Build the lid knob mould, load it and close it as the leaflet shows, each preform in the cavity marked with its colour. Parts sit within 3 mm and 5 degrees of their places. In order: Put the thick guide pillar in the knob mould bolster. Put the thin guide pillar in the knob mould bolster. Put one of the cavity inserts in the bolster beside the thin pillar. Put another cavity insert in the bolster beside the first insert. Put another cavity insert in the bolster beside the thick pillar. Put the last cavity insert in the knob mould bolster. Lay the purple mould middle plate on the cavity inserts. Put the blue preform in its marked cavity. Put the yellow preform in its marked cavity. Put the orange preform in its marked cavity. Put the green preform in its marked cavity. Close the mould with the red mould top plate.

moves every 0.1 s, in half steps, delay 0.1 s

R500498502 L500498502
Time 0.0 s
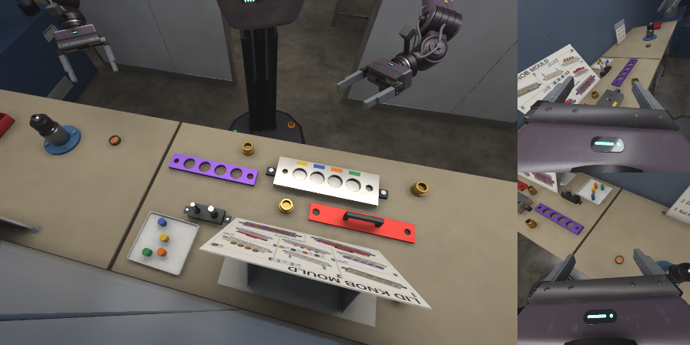C562 R373629407523569431407496464110e388608516 L555620371411521459469536588110e629600478

B502503497
B509510491
B518520482
B526529474
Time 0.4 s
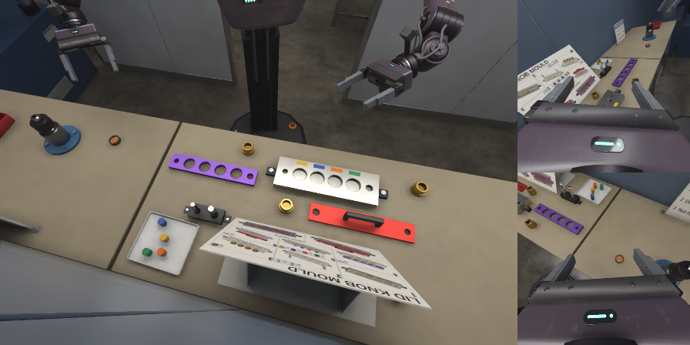C562 R373629408522569431406496466110e390608516 L555619369410522461470537588110e630600475

L512506494 B532537468
B537542464
B540544460
B541544459
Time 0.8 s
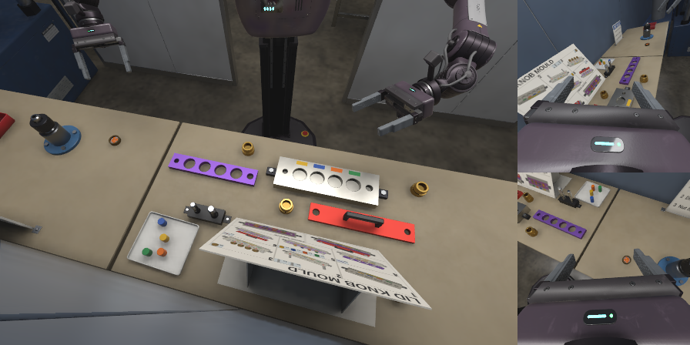C562 R386628407513569429403496478110e415608513 L562620346406521472481536591110e649600442

B539543461
B536539465
B530533470
B523526476
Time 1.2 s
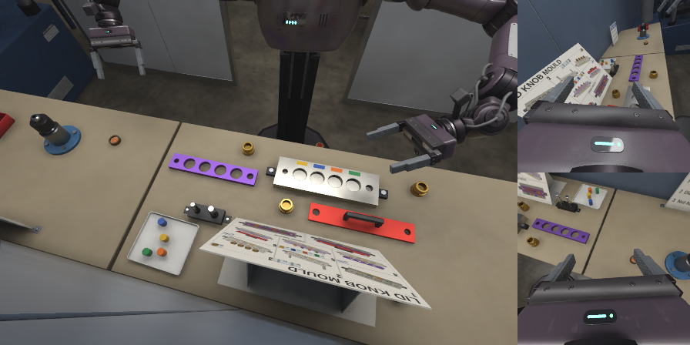C562 R395629405506569428401496488110e432608508 L564620326404521482490536593110e659600417

B515518484
B507508493
hold
hold
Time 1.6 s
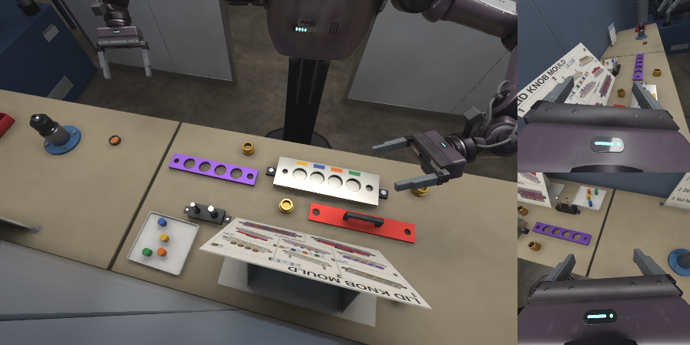C562 R399628404503569428400496492110e443608506 L564620319403521486494536593110e664600402

hold
hold
hold
R504498499
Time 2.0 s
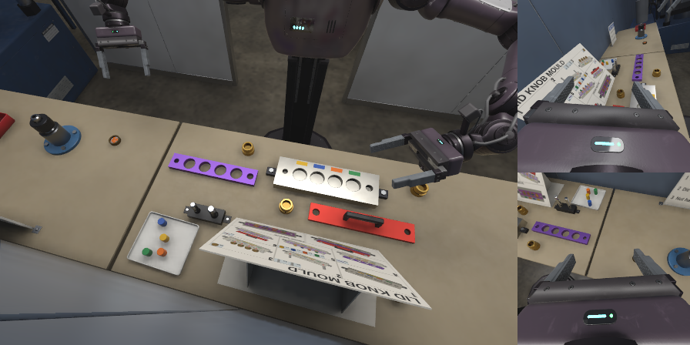C562 R398629405503569428400496492110e442608506 L563620320403521486494536593110e664600403

hold
hold
hold
R508502492e499488502 L507502502499496498500
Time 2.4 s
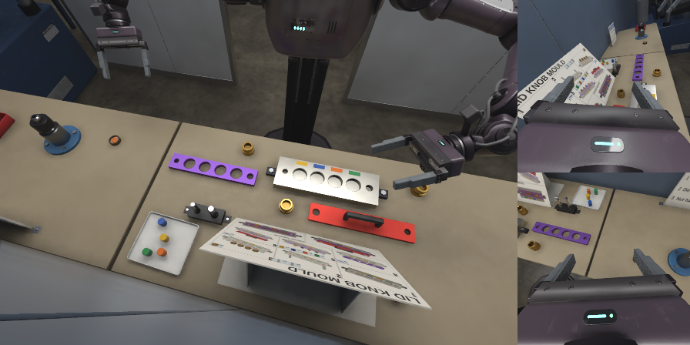C562 R398629405503569428400496492110e442608505 L563620320403521486494536593110e664600402

R517506477502502499500e495472505 L515506500501490498500
R531512459506504500500e486458504 L525512500505482495500
R545518441508506500460e472470489 L535514499506476490500
R553524426510506499460 L541516498508470490500
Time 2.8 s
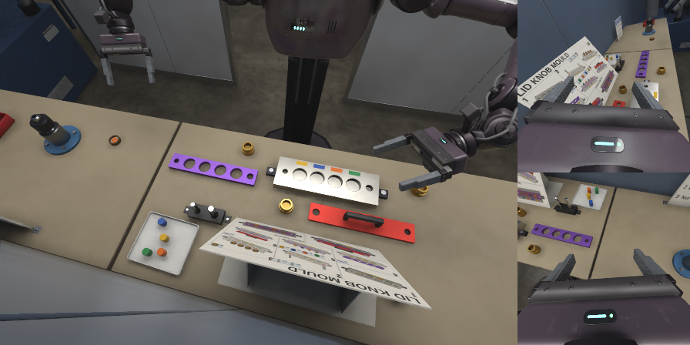C562 R405632395502572431400497494110e439601505 L569623319407526474484534593110e667591408

R557526419510506499460 L543520499508466490500
R557526417510506499500 L545520499508466490500
R557526419510508499460e428476424 L545518499510466491500
R559526418510508499460e428476407 L546520501511466493500
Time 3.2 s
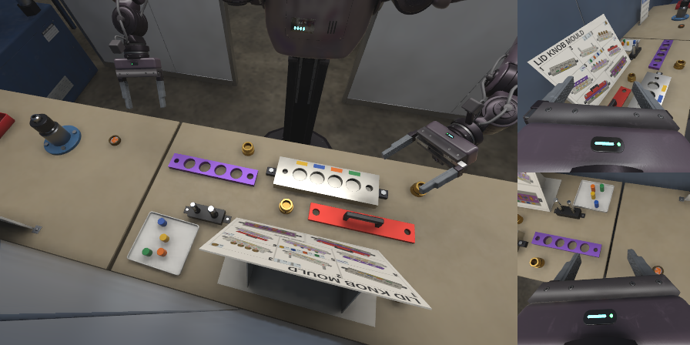C562 R416637379499577436400497498080e429598497 L577627318417535456465530589110e667575413

R559524418510506499471e431470392 L548520502511466493500
R559524416510506499500 L550522501513466493500
R559526418512508499500 L548522502513466493500
R559524418510508499500 L548518502513466495500
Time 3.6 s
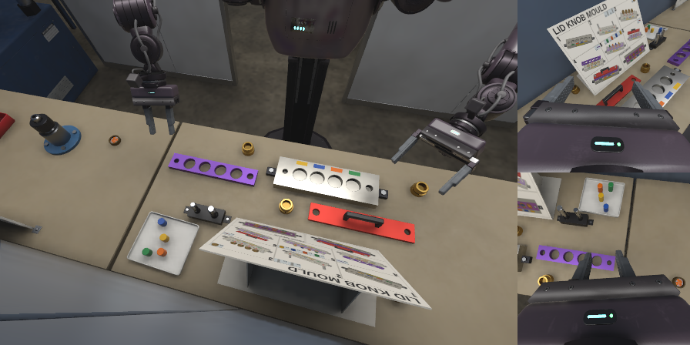C562 R429643360496582444400498504044e414591474 L588632318434544439444525579110e665563418

R559526418510506499500 L549520504514466496500
R560526420512506497500 L549520504514466496500
R561526418510506497500 L549520504514466496500
R559528418510506497500 L549522504514466498500
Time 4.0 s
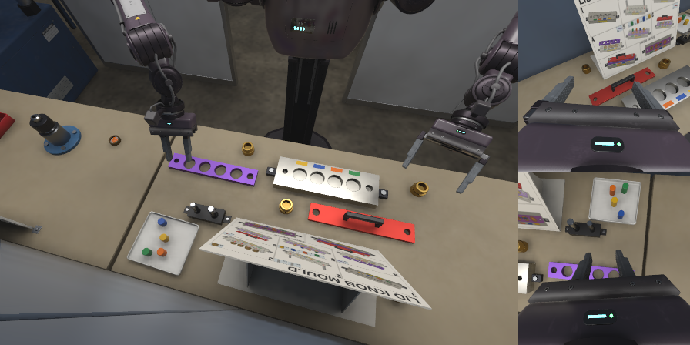C562 R442650341495587451400499509044e408584443 L598636318453553429426519564110e663557422

R558530421510506497500e538482366 L547520506515466500500
R557532423510506497500 L547520506515466500500
R554530428508506498500 L547520506513466501500
R545532443508506498500 L548522508513466503500
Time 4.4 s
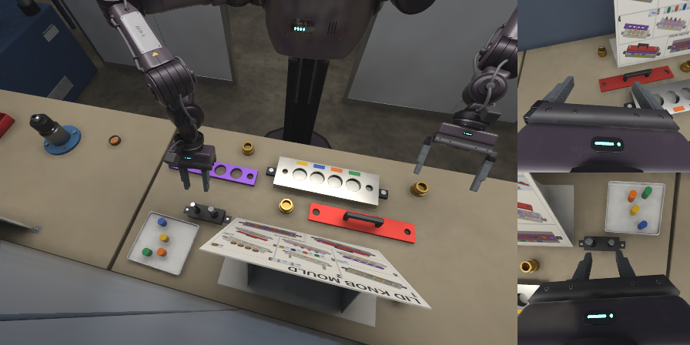C562 R454657323494591459401500514044e416581414 L609641319472561425411513544110e662554423

R532528457506504498500 L546524509513466503500
R519522477 L546524509514466505500
R508516492502500499500 L544524509514466505500
R500508500 L541524508512468505500
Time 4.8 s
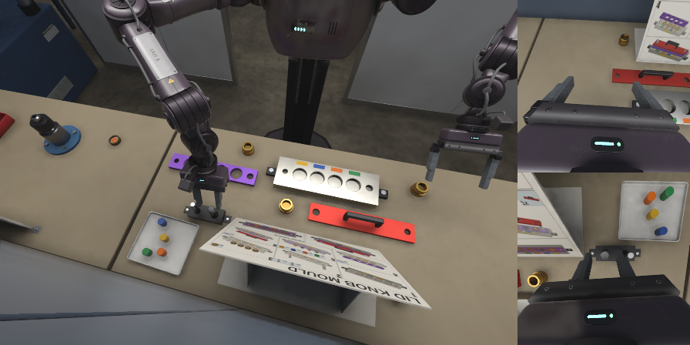C562 R461664314494593463401500517044e425583399 L621648320492569428402506517110e662555422

L539526508510470506500
L531528508508474506500
L522524507507480504500
L513518503505486503500
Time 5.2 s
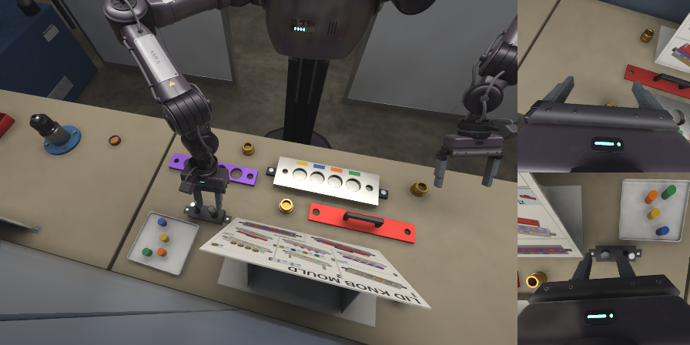C562 R461664314494593464401500516044e425583399 L628653321502573432400501498110e663558420

L507514502502492501500
hold
L499500504
L499498504500500500500
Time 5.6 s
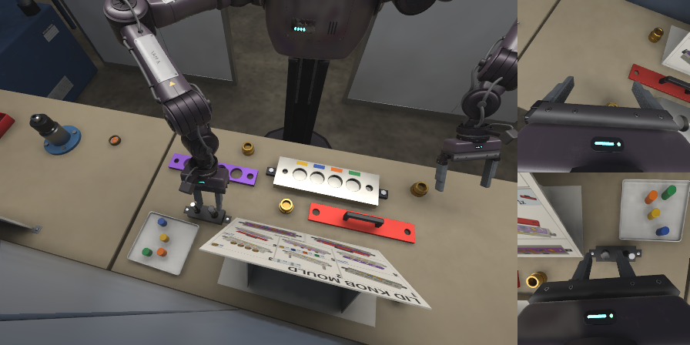C562 R461664314494593464401500516044e425583399 L629656321505574433400500493110e664560419

hold
R501500502
hold
hold
L499496504
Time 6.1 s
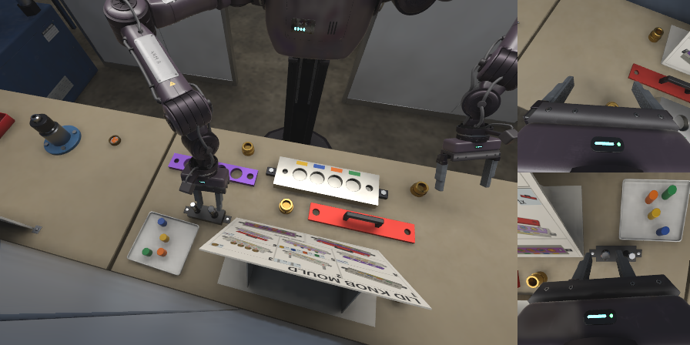C562 R461664314494593463401500516044e425583399 L629656321505574433400500493110e664560419

R499498502
hold
hold
R496508501
R494520502
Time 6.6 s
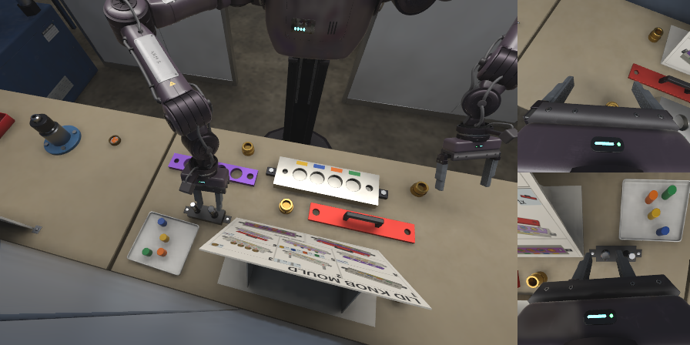C562 R461664314494593463401500516044e425583399 L629656322505574433400500493110e664560419

R494534502498502501500
R497542503
R499534502
R501522502499500498468 L499498502
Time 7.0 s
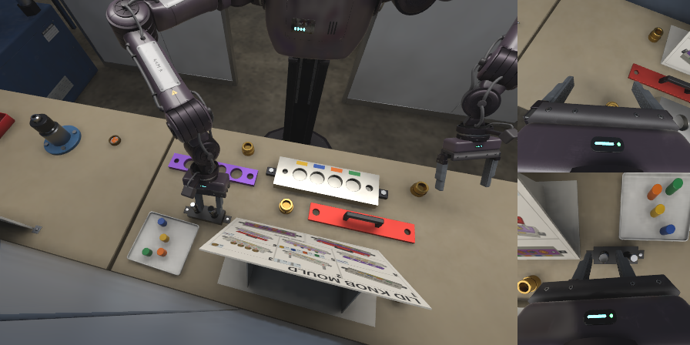C562 R460671314493593463402500517044e425586399 L629656322505574433400500493110e664560419

R501510502
R499504502
hold
R499500502
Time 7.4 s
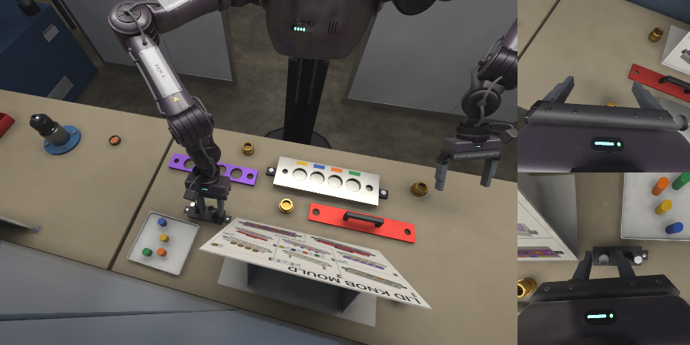C562 R460674313494593463402500517044e425587399 L629656322505574433400500493110e664560419

hold
hold
hold
hold
R499498502500498500490
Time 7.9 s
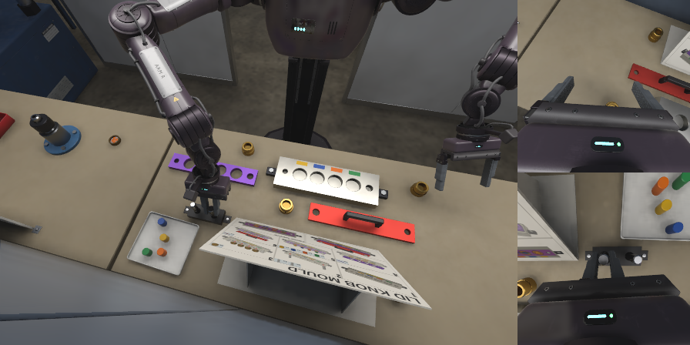C562 R460675313494593463402500517020e425588399 L629656322505574433400500493110e664560419

R499496502
R499486502
R503472503
R514460505498498501500
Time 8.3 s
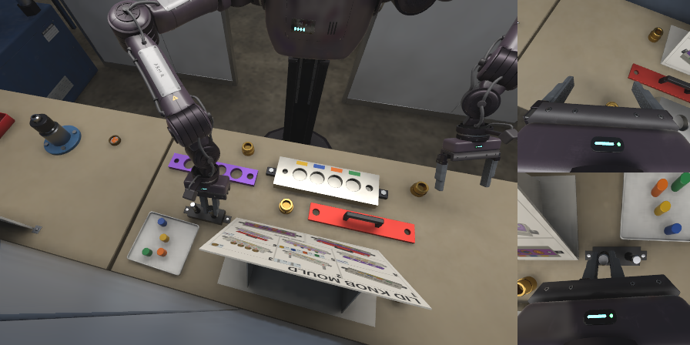C562 R460673313494593463401500517019e425587399 L629656322505574433400500493110e664560419

R531452507500494500500
R563460511500486500500
R593474515498480501500e525486471
R606484518498478501500e534490462
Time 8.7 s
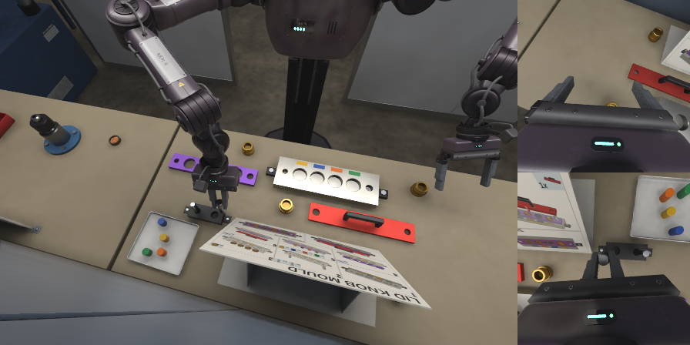C562 R471665315497592462400500509019e426584398 L629656322505574433400500493110e664560419

R608488517500478500500e539492461
R608492517500478500500
R608494519498478499500
R606494520498476499500
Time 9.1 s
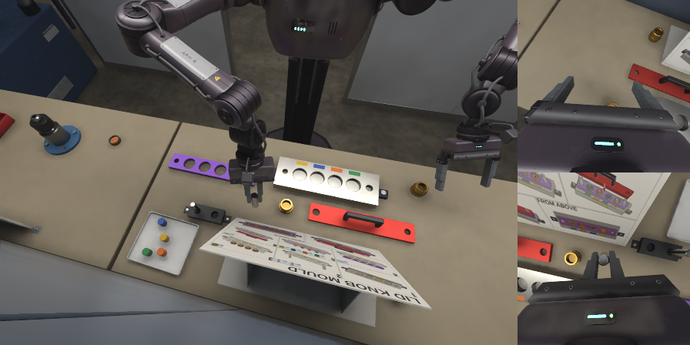C562 R495663318503592462400500492019e434582389 L629656322505574433400500493110e664560419

R604496518498476501500
R606498518500478500500
R608498519499478498500
R608496519499478498500
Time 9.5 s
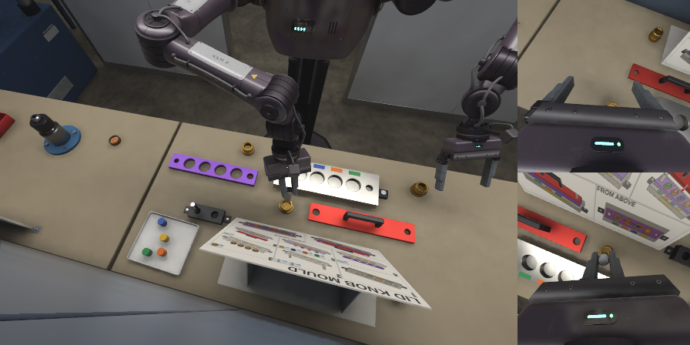C562 R520662322510592462403500474019e446583381 L629656322505574433400500493110e664560419

R604498520500478500500e574496468
R604498520500478500500
R606498520500476500500
R606500520500476500500
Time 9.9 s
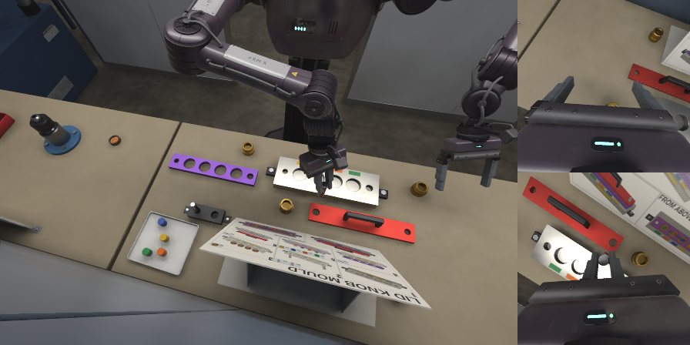C562 R544662326516592465409500458019e462582374 L629656322505574433400500493110e664560419

R604500520500478500500
R600500519500480500500
R596502518500480500500
R581504516500482500500
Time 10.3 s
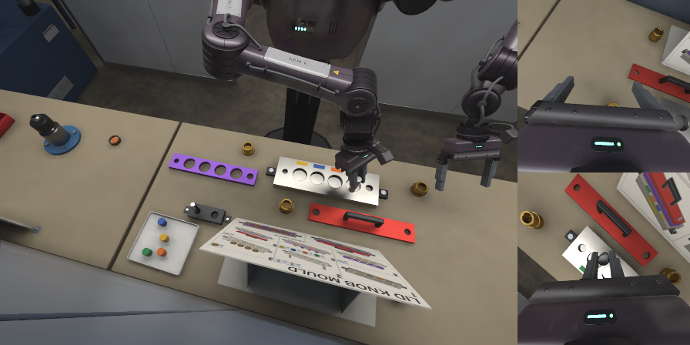C562 R568663330521593469418500443019e481583371 L629656322505574433400500493110e664560419

R561506513500486500500
R537506509499492498500
R518506506499496498500
R505502505
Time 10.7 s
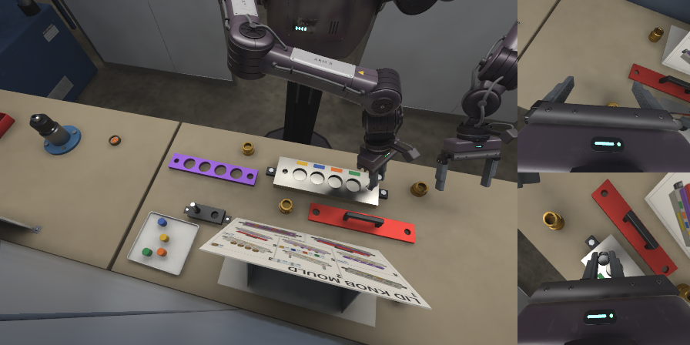C562 R580666332524593471424500436019e494585372 L629656322505574433400500493110e664560419

hold
R499498502
hold
hold
R500502506500498500500
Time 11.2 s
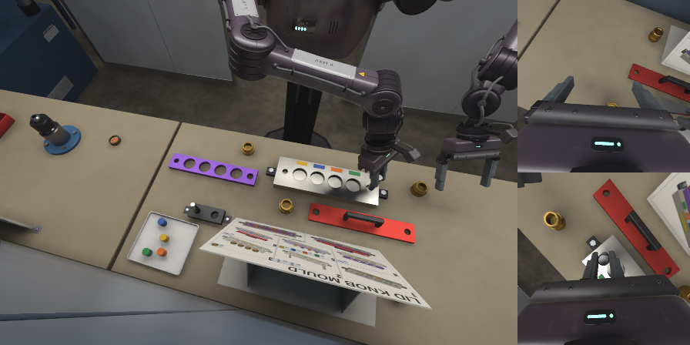C562 R581666332524593471424500436019e494585372 L629656322505574433400500493110e664560419

R500510508
R498512507
R497512503
R499514502
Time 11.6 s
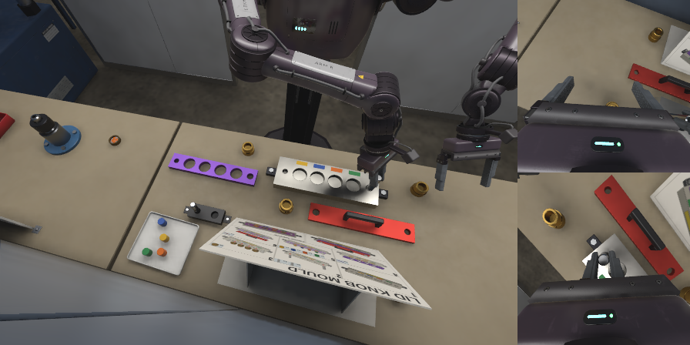C562 R581668333525593471424500435019e494586372 L629656322505574433400500493110e664560419

R499516502
R501518502500500500500
R501510502
hold
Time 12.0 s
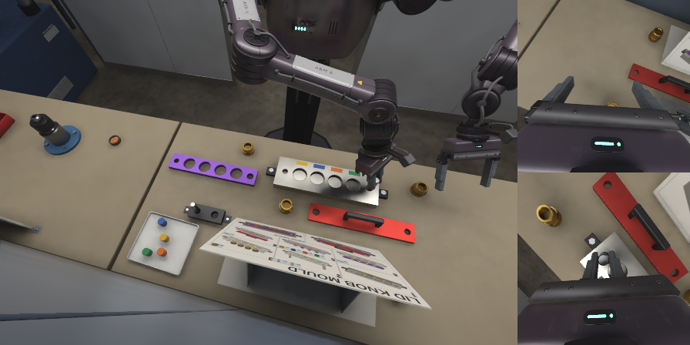C562 R581672333524593472424500435019e495588372 L629656322505574433400500493110e664560419

R499500502
hold
hold
R501500502500500500513
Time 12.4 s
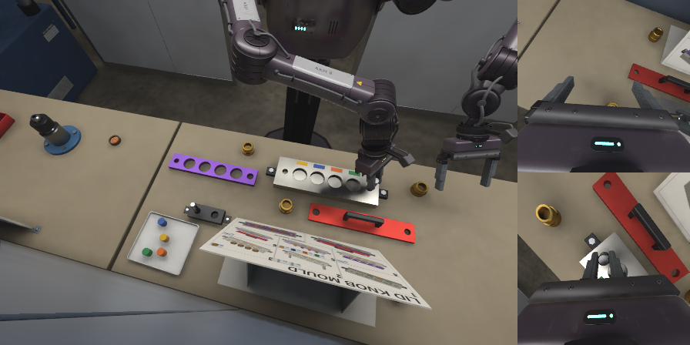C562 R581672333524593471424500435019e495589372 L629656322505574433400500493110e664560419

hold
hold
hold
hold
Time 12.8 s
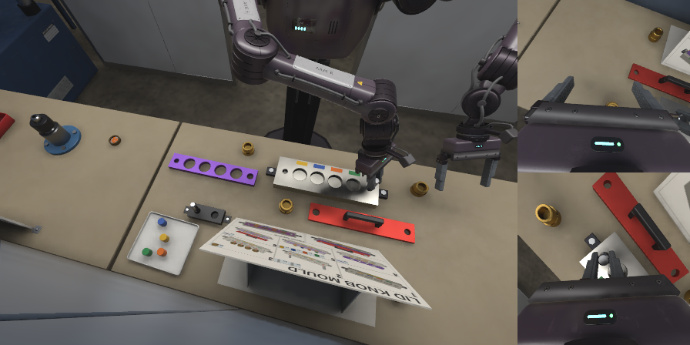C562 R581672333524593471424499435021e495588372 L629656322505574433400500493110e664560419

hold
R497496503
R495484503
R494470502
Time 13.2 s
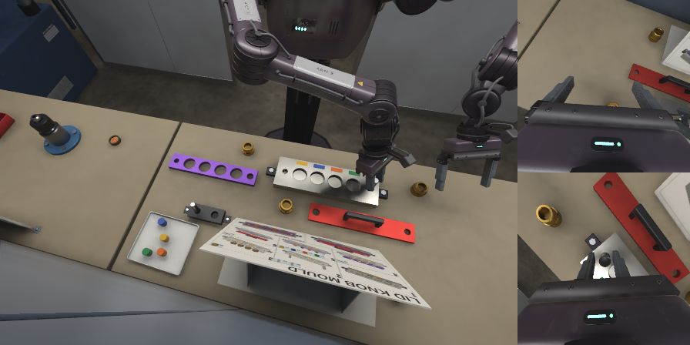C562 R581672333524593471424500435032e495589372 L629656322505574433400500493110e664560419

R482456501500504500500
R462450497500508500500
R430460493500514500500
R400474491500520500508
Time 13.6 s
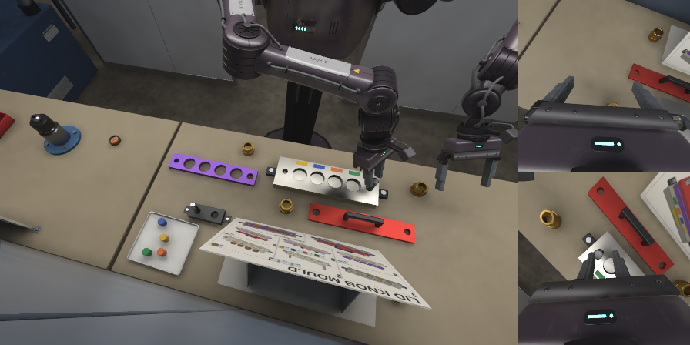C562 R575663332523593470421500438032e490584371 L630656322505574433400500493110e664560419

R389484487499522498500
R389490487500524500500
R392494489500524500500e423490514
R392494489500522500500
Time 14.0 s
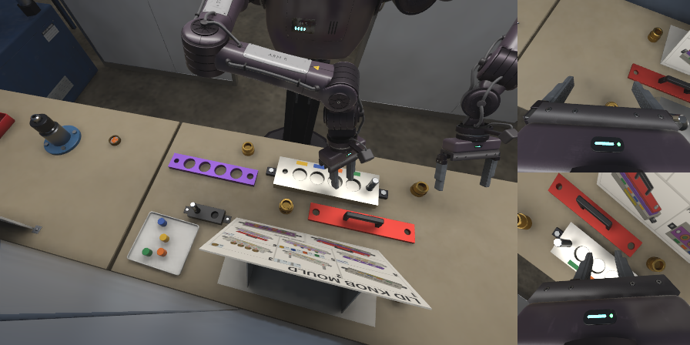C562 R548660328517592466411500455040e467581373 L629656322505574433400500493110e664560419

R390496489500522500500
R390496489498524501500
R390498489498524501500
R389498487500522500500
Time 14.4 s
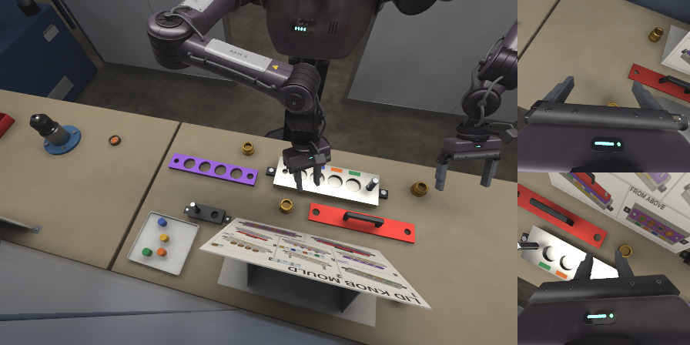C562 R527659326512592463405500470040e453581378 L629656322505574433400500493110e664560419

R391498487502522499500
R392498489502522501500
R390500491501524502500
R390500491500524500500
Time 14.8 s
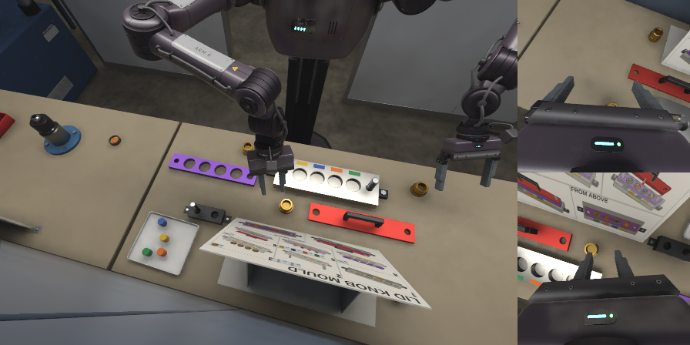C562 R499659322504593462401500489040e435582388 L629656322505574433400500493110e664560419

R390500489502522499500e457496540
R390502489502522501500e467494533
R390502489502524501500
R392502491502524499500
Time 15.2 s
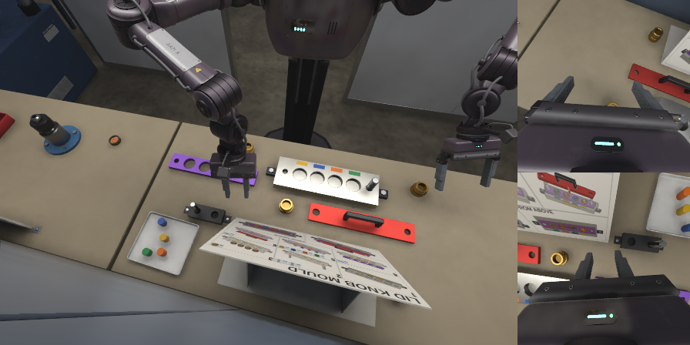C562 R478660320498593464400500505040e428581395 L629656322505574433400500493110e664560419

R394504490502522499500
R399508491502520499500
R416510493500518500500
R435510496500514500500
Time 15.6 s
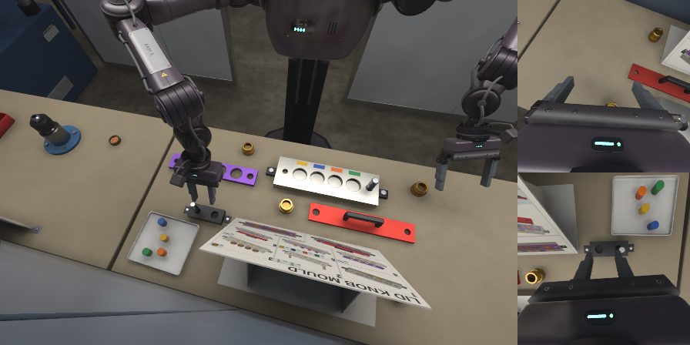C562 R455661317493594466402500522040e422582403 L629656322505574433400500493110e664560419

R460510498501508502500
R477510500501504502500
R492506502498502501500
hold
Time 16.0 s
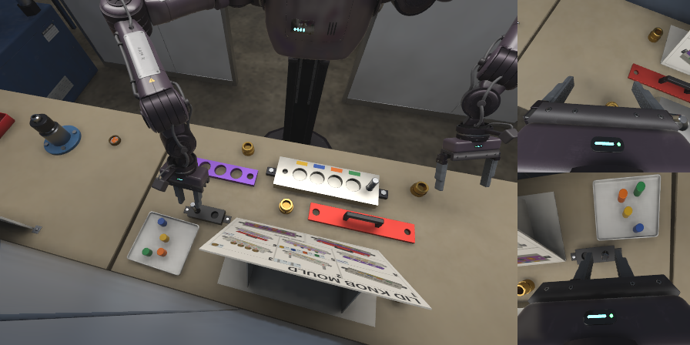C562 R447664316490594467404500527040e421584404 L629656322505574433400500493110e664560419

hold
R501498502500500500500
hold
R499508504
R500520506
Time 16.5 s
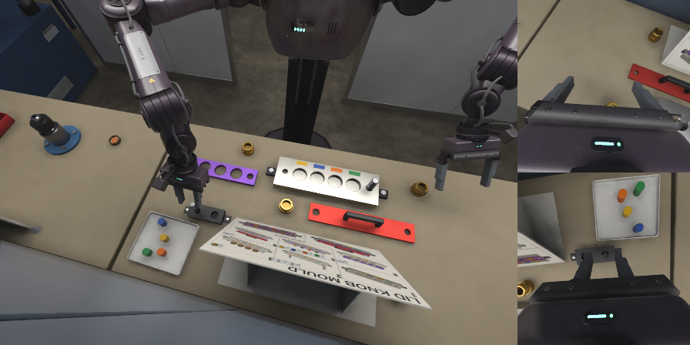C562 R447664316490594466404500527040e421584405 L629656322505574433400500493110e664560419

R499534504e504506493
R499542502500502500500
R499534502
R499522502500500500469
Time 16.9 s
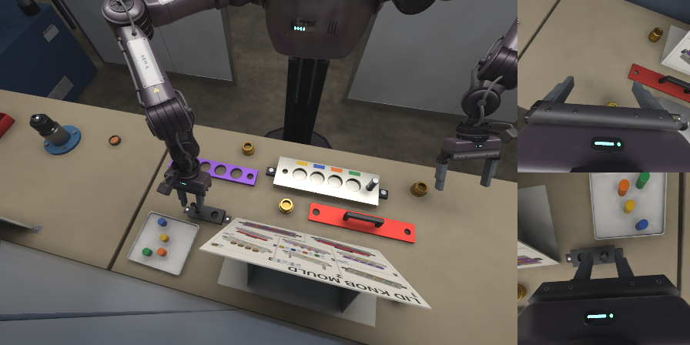C562 R447672317490594467404500528040e421585404 L629656322505574433400500493110e664560419

R499510502
hold
R499500504
hold
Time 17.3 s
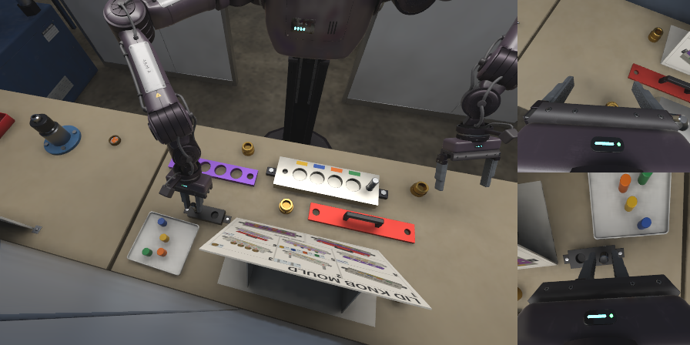C562 R447674317490594466404500528022e421587404 L629656322505574433400500493110e664560419

hold
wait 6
R499488504
R499476504
R505460505500498500500
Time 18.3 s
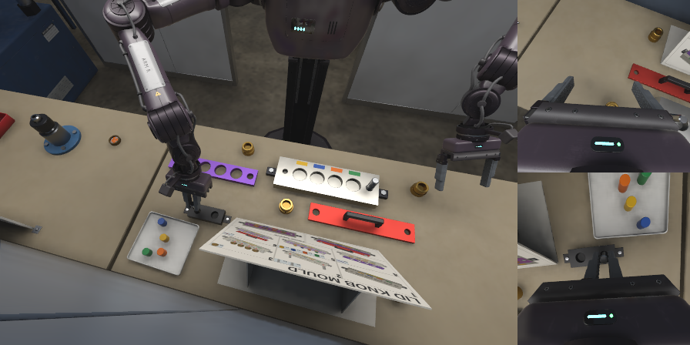C562 R447672317490594467404500528015e421586404 L629656322505574433400500493110e664560419

R520450511500494500500
R548458525500488500500
R575470534500482500500
R589482541498478501500
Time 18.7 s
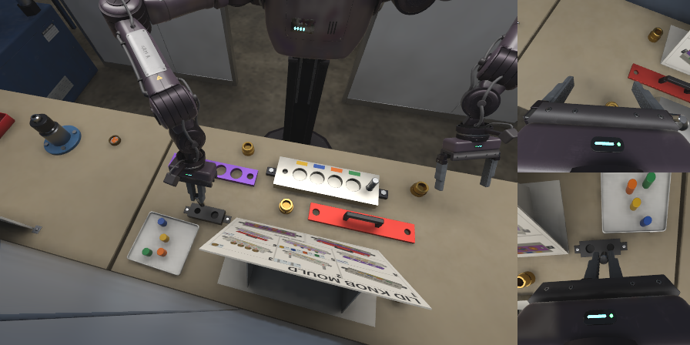C562 R454664321492594466402499521015e420584405 L629656322505574433400500493110e664560419

R592488542498476499500
R594494544499476498500e512494482
R594496544500478500500
R592498544500478500500
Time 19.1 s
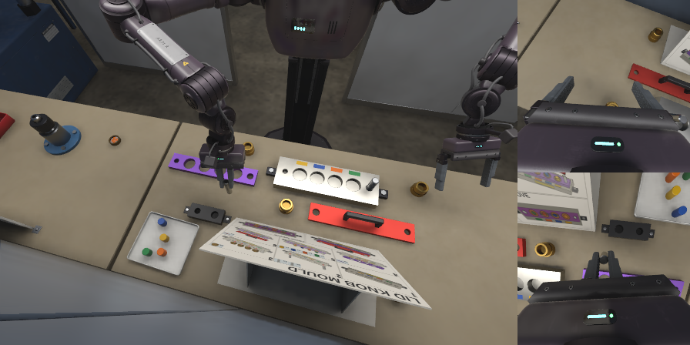C562 R475662330499593464400500503015e421582404 L629656322505574433400500493110e664560419

R593500546500476500500
R593500546500476500500
R592500544502478499500
R587502541502478499500e541494458
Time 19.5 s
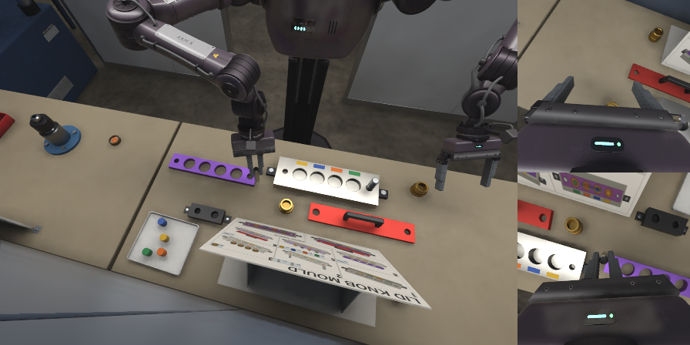C562 R499662341505593465401499484015e429583394 L629656322505574433400500493110e664560419

R581504541502480499500
R565506535502484499500
R550508526500486500500
R531508517499490498500
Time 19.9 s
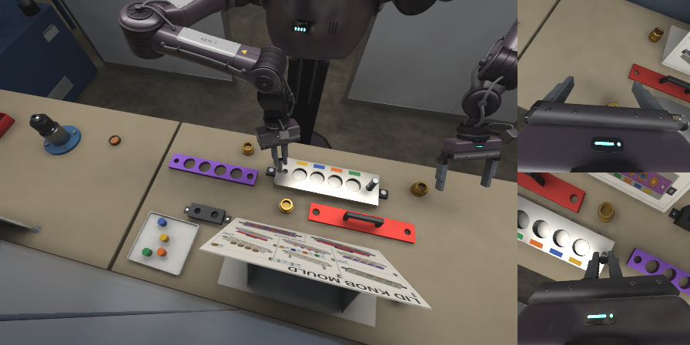C562 R514664348510594467405499470015e437583387 L629656322505574433400500493110e664560419

R515508511
hold
R501500504
hold
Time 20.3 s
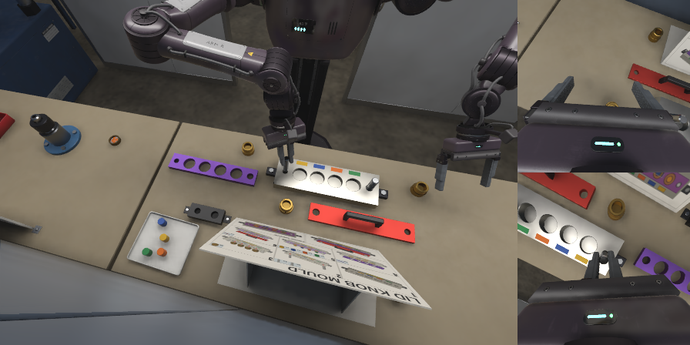C562 R516665349511594467405500469015e438584386 L629656322505574433400500493110e664560419

R499498502
hold
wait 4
R496504501500498500500
R496510499
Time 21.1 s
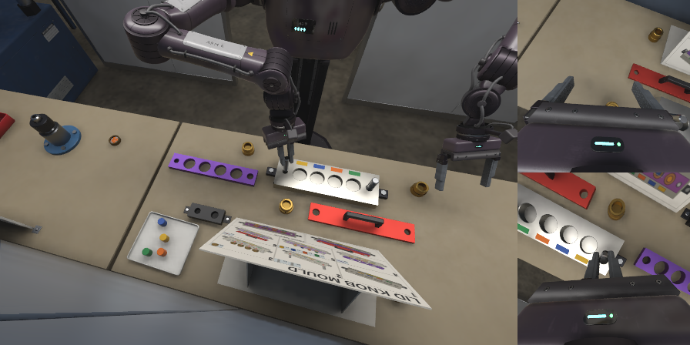C562 R516665349511594467405500469015e438584386 L629656322505574433400500493110e664560419

R498514501
R499514502
R499514502
R499516502
